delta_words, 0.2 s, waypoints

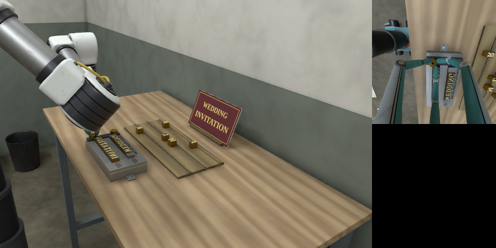R -306 460 970, 1 100 1, 100 -1 8, 16, tips 0 -14 200, 12 7 200, -9 12 199. Base. Camera 529, 1 40 92, 100 -3 0

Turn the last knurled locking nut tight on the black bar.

R left 1 down 8 near 4 cw 22 open 7t500500500i500500500m486500505 B500499500
